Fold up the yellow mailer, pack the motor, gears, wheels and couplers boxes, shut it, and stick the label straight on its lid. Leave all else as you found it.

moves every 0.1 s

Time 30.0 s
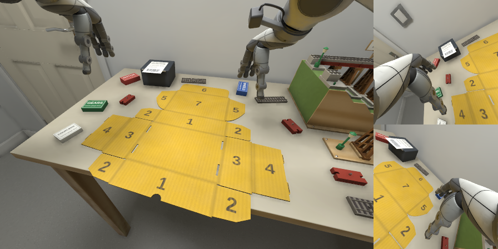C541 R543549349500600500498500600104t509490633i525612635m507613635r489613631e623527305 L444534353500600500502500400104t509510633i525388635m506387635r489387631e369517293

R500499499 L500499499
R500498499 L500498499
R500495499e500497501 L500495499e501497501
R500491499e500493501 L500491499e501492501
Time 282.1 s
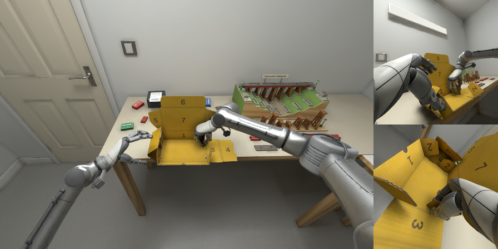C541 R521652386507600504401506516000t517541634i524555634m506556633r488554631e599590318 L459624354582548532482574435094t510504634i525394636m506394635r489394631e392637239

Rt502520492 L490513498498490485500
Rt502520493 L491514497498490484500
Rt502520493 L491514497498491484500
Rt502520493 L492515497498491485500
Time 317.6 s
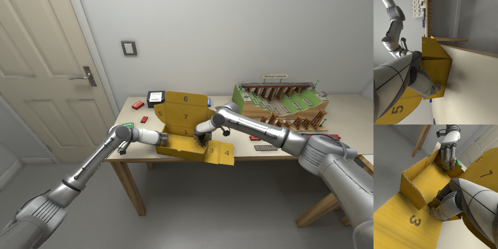C541 R521652388507600505402506517000t517541634i523556634m506554633r488553630e598590318 L467649393533564570406511534006t517458632i524436635m507436634r489435631e397621288

Rt502521492 Lt500492497
Rt502521492 L501512501t500492497
Rt502521492 L501513501504500499500t500492497
Rt502521492 L501514501505500499500t500492497
Rt502521492 L501515501505501499500t500492497
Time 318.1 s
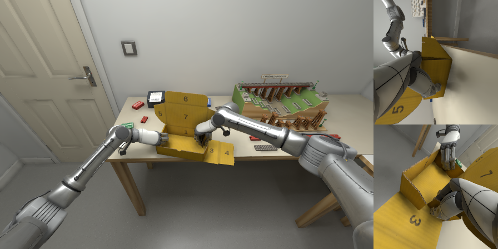C541 R521652388507600505402506517000t517541634i523556634m506554633r488553630e598590319 L467649393532563571406511533006t517458632i525437635m507436634r489435631e397622288

Rt502521492 L501516501506501499500t500492497
Rt502521492 L500517502t500491497
Rt502521492 L500518502507501499500t500491497
Rt502521492 L500519501508501499500t500491497
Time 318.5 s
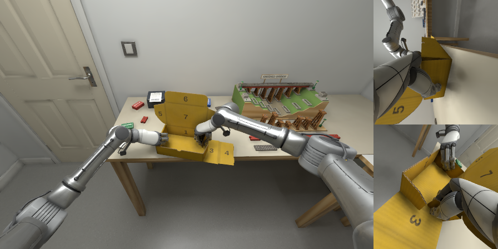C541 R521652388507600505402506517000t517541634i523556634m506554633r488553630e598590319 L467649393533562572406511534006t517458632i525437635m507436634r489435631e396622288

Rt502521492 Lt500491497
Rt502521492 Lt500491497
Rt502521492 Lt500491497
Rt502521492 Lt500491497
Rt502521492 Lt500491497
Rt502521492 Lt500491497
Rt502521492 Lt500491497
Rt502521492 Lt500491497
Rt502521492 Lt500491497
R502513497499504499500t502521492 Lt500491497
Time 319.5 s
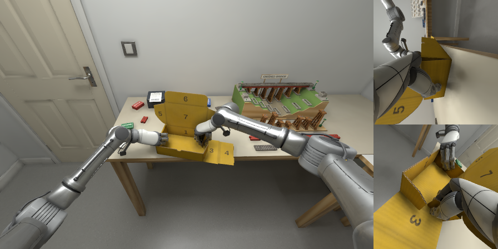C541 R521652388507600505402506517000t517541634i523556634m506554633r488553630e598590319 L467649393533561572406511534006t517458632i525437635m507436634r489435631e396622288

R503507497499512499500t502520493e508502495 L501517502505501499500t500491497
R502502498499515499500t501509497i500496499 L501515502t500491497
R501499499499513499500t500499500i499500500 L501513502504501500500t500491497
R500498499500508499500i499501500m500499499r500499499 L500512502t500491497
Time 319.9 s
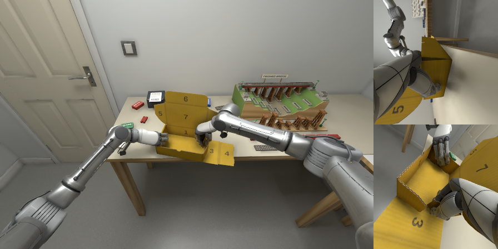C541 R521652387508600502407507535000t517540634i524556635m507556634r488555631e601590316 L467649392533563570407511534006t517458632i525437635m507436634r489435631e396621287

R500498499t500499500m500500499r500499499 L500510502503500499500t500492497
Ri500502500r500499499 L500509501t500492497
R501500500i501500500m500499500r500498499 Lt500492497
R501495500500498500500t500498500i500503500m500503500r500501499 L500509501503500500500t500492497
